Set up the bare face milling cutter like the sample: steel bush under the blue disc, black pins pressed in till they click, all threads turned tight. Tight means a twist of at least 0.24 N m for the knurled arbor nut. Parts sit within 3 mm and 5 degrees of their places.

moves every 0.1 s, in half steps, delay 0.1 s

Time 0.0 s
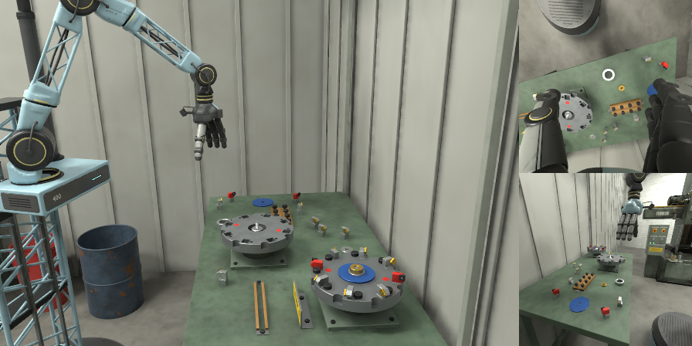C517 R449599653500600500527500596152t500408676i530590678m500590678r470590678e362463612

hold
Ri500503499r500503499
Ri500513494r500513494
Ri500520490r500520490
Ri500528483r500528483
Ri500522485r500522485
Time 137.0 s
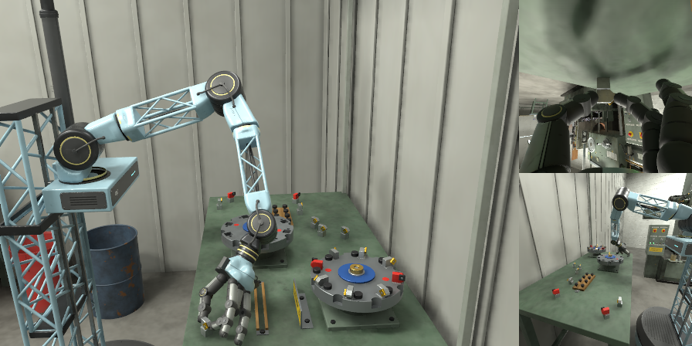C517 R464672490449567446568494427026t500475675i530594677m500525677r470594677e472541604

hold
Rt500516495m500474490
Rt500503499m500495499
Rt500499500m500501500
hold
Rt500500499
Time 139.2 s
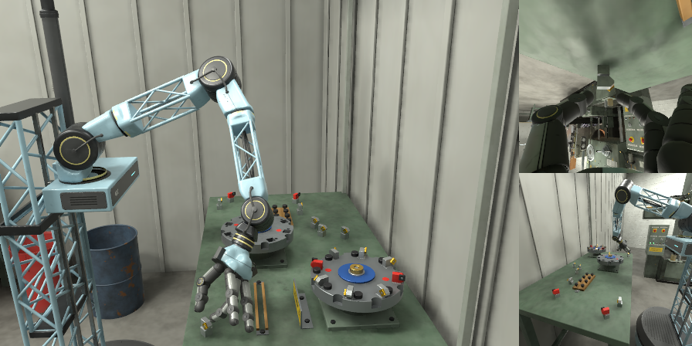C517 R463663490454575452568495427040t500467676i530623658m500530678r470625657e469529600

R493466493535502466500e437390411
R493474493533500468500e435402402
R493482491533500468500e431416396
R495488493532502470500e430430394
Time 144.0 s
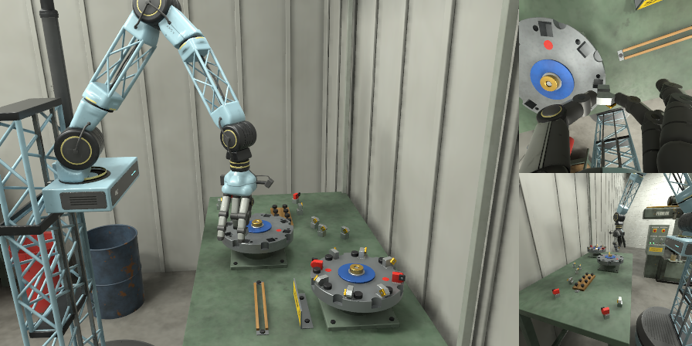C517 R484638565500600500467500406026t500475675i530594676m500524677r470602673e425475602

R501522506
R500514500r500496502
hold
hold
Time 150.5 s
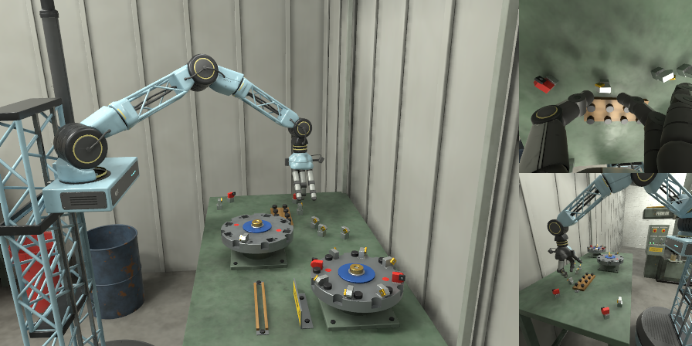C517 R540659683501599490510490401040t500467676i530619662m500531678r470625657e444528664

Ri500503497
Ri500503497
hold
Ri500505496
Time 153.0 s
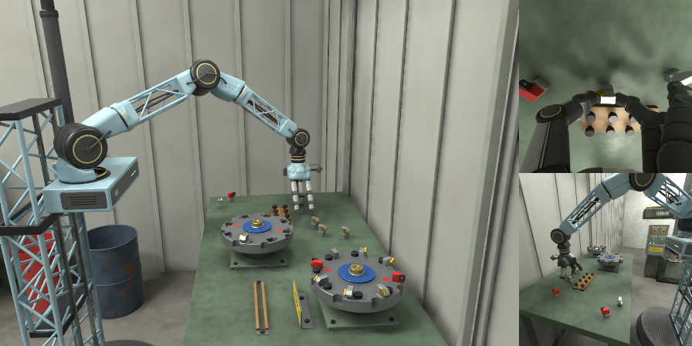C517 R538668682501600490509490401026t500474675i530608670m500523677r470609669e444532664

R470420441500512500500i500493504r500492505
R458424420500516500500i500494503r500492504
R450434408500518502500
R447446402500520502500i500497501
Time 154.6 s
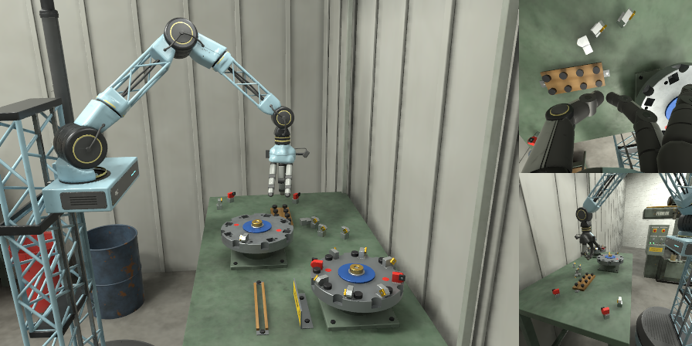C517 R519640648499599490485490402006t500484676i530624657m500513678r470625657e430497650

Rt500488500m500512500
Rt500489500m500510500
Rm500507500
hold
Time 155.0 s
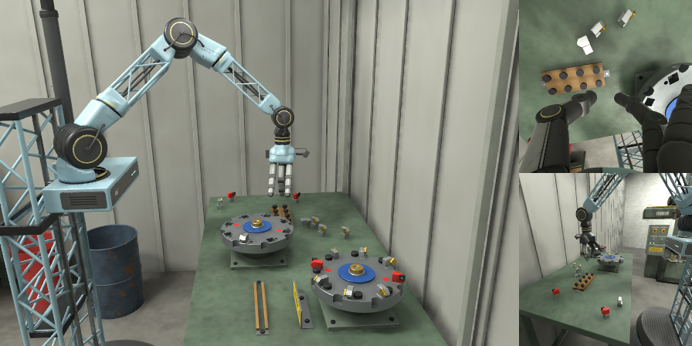C517 R519640648499599490485490402033t500471676i530624657m500527678r470625657e430497650

hold
hold
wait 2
R498488500
R500478498
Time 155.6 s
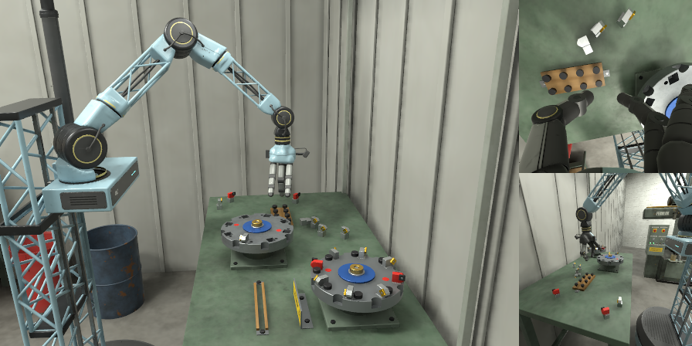C517 R519640648499599490485490402041t500467676i530624657m500531678r470625657e430497650

R513474492502496500500
R530478486502490500500
R554490475502480500500
R573504466504472501500
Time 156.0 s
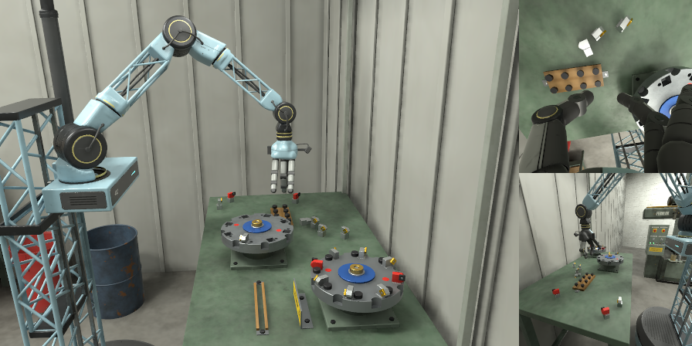C517 R522636646499600491489491401041t500467676i530624657m500531678r470625657e430495648

R593520456506466501500
R604530450506462499500
R608536450506460499500
R607540452506460501500
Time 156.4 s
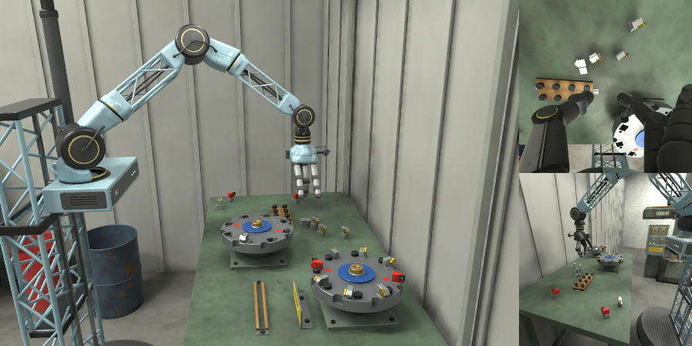C517 R541639638500600494513494401041t500467676i530624657m500531678r470625657e444504638

R605546452506462501500
R603550453506464501500
R593550458504466499500
R578550464504472499500
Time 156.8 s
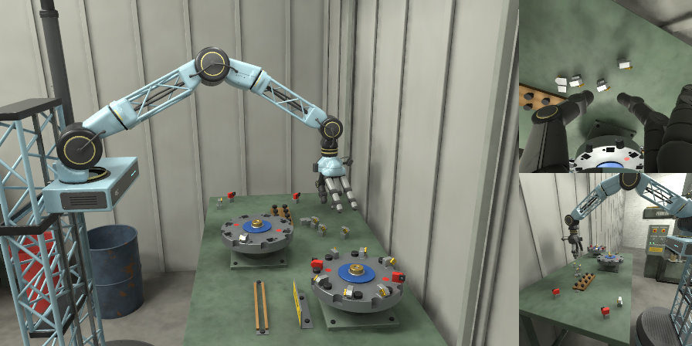C517 R564648628500600498541498409041t500467676i530624657m500531678r470625657e461523625

R554546475504480499500
R534542486502488498500
R517530496
R504518501
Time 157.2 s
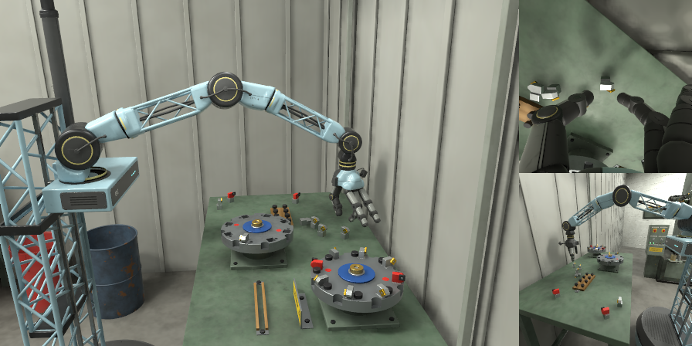C517 R576658621500600500555500417041t500467676i530624657m500531678r470625657e470541617

R500508500
R498504500500500500500
hold
hold
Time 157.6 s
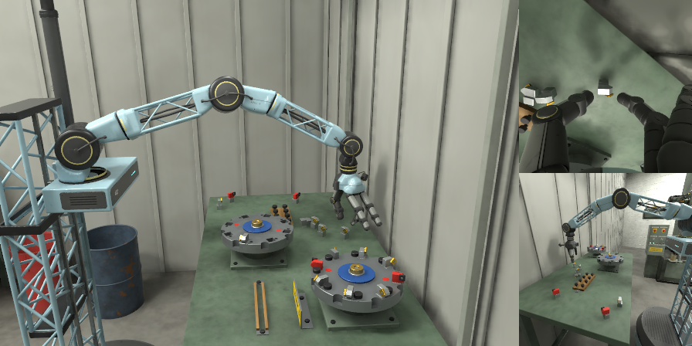C517 R577661621500600500555500417041t500467676i530624657m500531678r470625657e471543617

R498510500
R496524499
R496534499
R498534500t500502500m500498500
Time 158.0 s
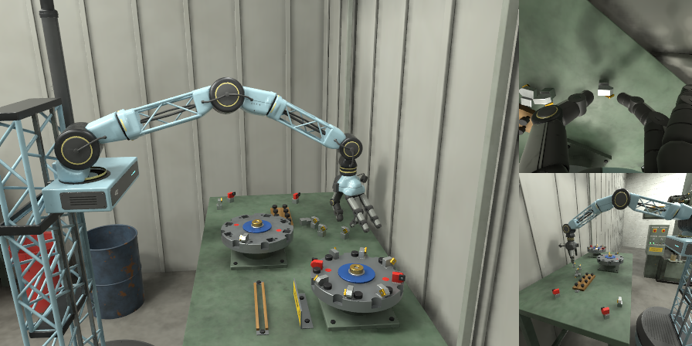C517 R577663621500600500555500417041t500467676i530624657m500531678r470625657e471544617

R498530498t500505500m500495500
R498526498
R500516500t500505500m500495500
Rt500505500m500499500
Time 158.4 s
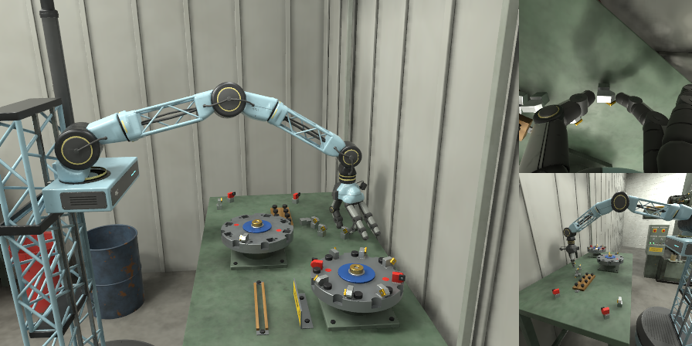C517 R576670621500600500555500417034t500470676i530624657m500528678r470625657e472548617

R500502500t500505500m500501500
Rt500504499m500493498r500499501
Rt500512495i500497503m500478492r500495504
R500500500t500519492i500493506m500465485r500493506
R500496500t500522491i500491508m500464484r500492506
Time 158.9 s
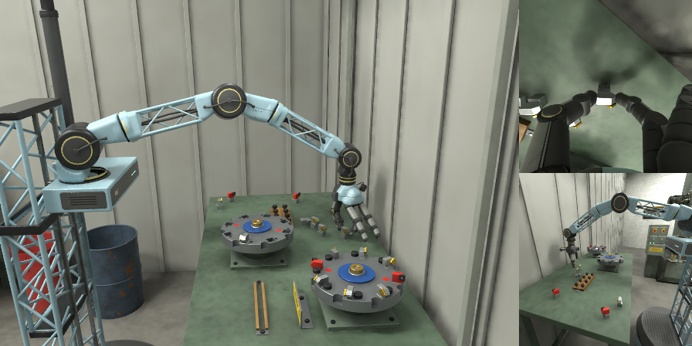C517 R576671621500600500555500417028t500474676i530624658m500526678r470623658e473549617

R500486500i500492506r500492506
R496470499500498500500t500522491i500491506m500465484r500492506
R482450496500488500500i500494505r500492505
R467434489500478500500i500498501r500492505
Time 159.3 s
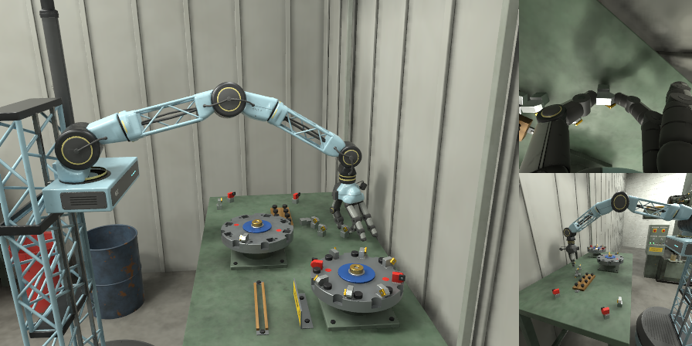C517 R576669621500600500556500417026t500475675i530610669m500524677r470614665e472547617

R448428483500464500500i500501499r500492505e464398501
R433432477500452500500i500499501r500492505e456390494
R419438475500442502500i500495503r500492504e452388479
R409442470500436502500i500496502r500492504e448390467
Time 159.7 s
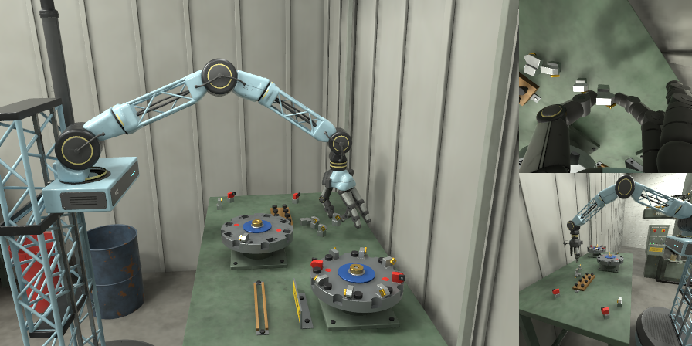C517 R566655618501600500575499434026t500475675i530608670m500524677r470604671e465526617

R403446469500432502500i500499501r500493504
R395448468500428502500i500498501
R393454467499424504500
R396462466499426504500i500502499
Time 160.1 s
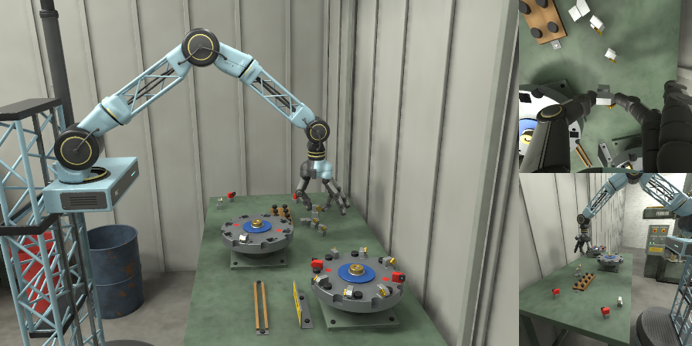C517 R545643612502600500598498480026t500475675i530606672m500524677r470596676e452502608

R405472469499432504500
R423484475500444502500
R442498482500458502500
R465512489499474504500
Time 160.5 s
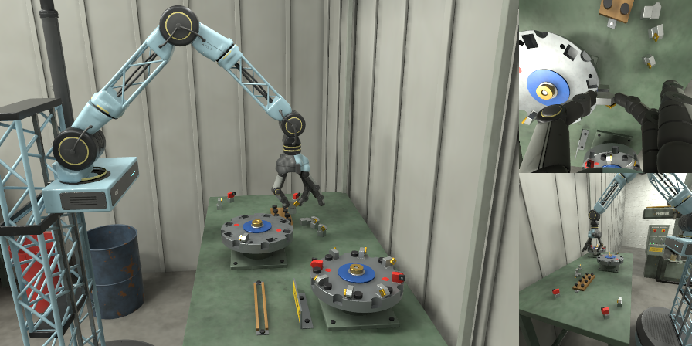C517 R525636606502600500595498530026t500475675i530605672m500524677r470595677e440487598

R483520494499488504500
R494520497500496502500
R498516500
hold
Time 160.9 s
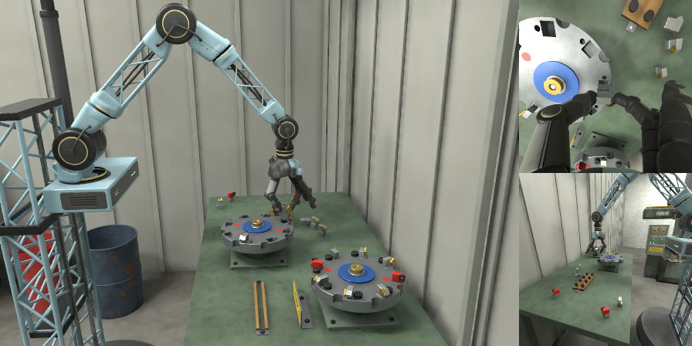C517 R520640605500600500591500542026t500475675i530606672m500524677r470595677e439486596

hold
hold
hold
R500502502
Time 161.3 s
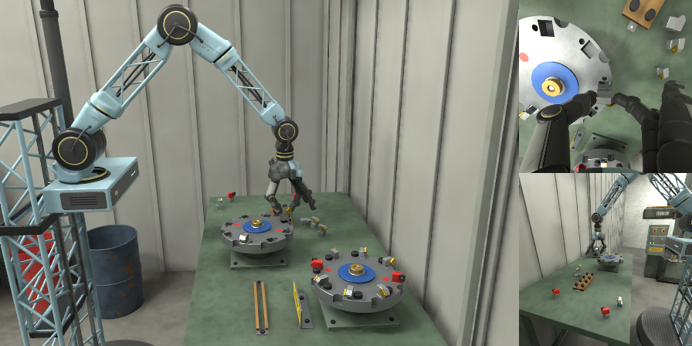C517 R520641605500600500591500542026t500475675i530606672m500524677r470595677e440487596

R500504502500502498500
R500508502
R500508500
R500510500
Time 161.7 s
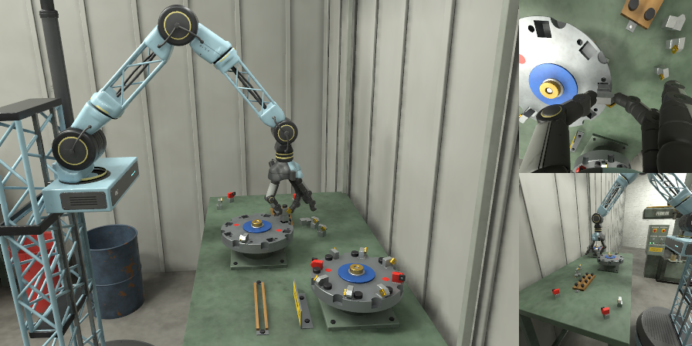C517 R520642605501600500591499541026t500475675i530606672m500524677r470595677e440487596

R500510500
R498510500
R498510500
R500510500
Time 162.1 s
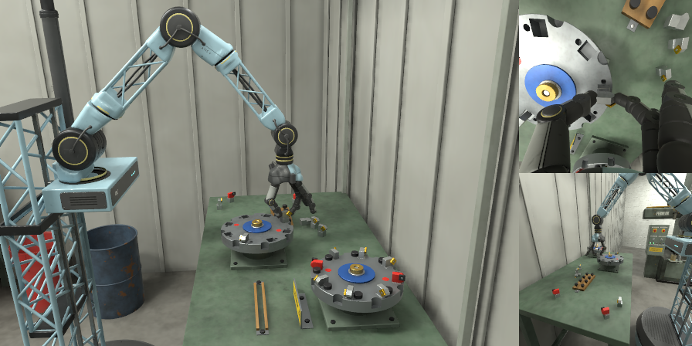C517 R520645605501600500591499541026t500475675i530606672m500524677r470595677e442488596

R500510500
R500510500
R500510500
R500510500
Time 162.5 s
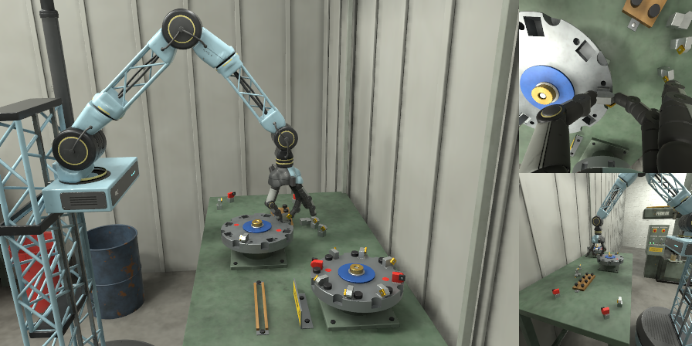C517 R520648605501600500591499541026t500475675i530606672m500524677r470595677e443490597

R500510500
R500508500
R500498500
hold
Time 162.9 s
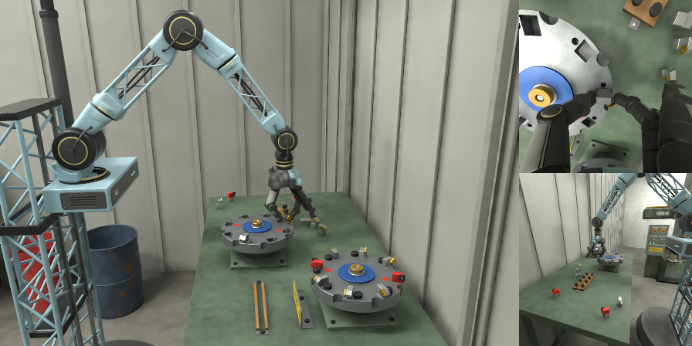C517 R519649605501600500591499541026t500475675i530606672m500524677r470595677e444491597

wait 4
Rt500521492m500467486
Rt500510497i500501499m500483495
R500498500t500499500i500501500m500499500
Rm500501500
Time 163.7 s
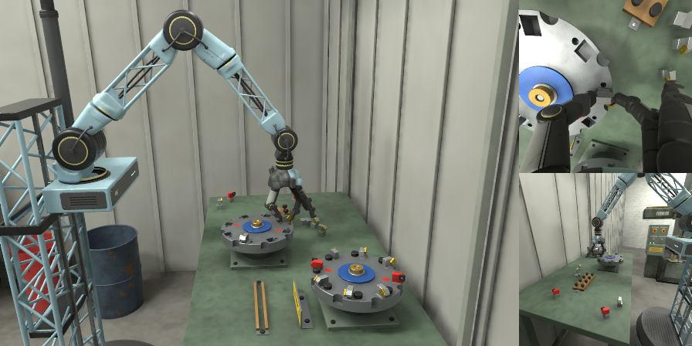C517 R520649605501600500591499541027t500474675i530605672m500525678r470595677e444491597

Ri500501499
Rt500500499
Rt500499500i500499501m500501500
Rt500497500i500498502m500503500
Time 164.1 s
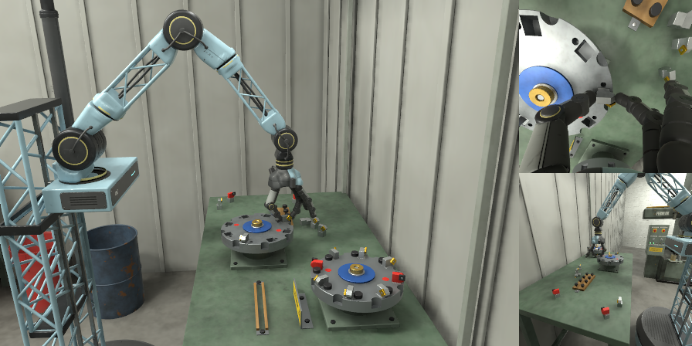C517 R520649605501600500591499541031t500472675i530605672m500526678r470595677e444491597

Ri500499501
R500498500i500501500m500501500
R500488500i500505497r500505497
R500476500t500498500i500509494m500501500r500517491
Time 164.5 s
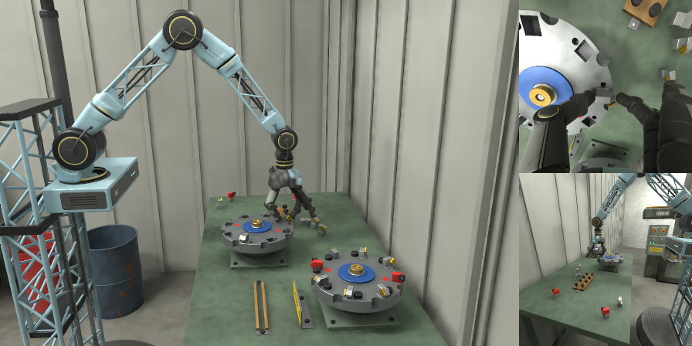C517 R520648605501600500591499541036t500470676i530605672m500529678r470595677e444491597

R500458500500502500500t500498500i500514490m500502500r500517491
R505446505500506500500t500498500i500509493r500516490
R520452515500520500500r500511491
R537470523500534502500t500499500i500505496r500509493
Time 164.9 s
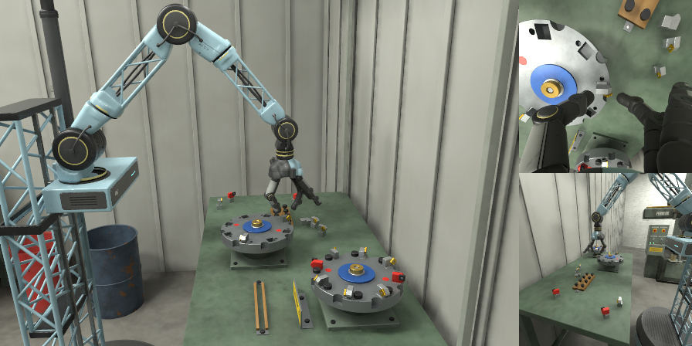C517 R521638607501600500594499535040t500468676i530615665m500530678r470615665e439486598

R556496534500550502500i500506495r500509492
R569514544500562500500r500506495
R578532551498572500500i500505496
R582544553498574498500i500505496r500502498
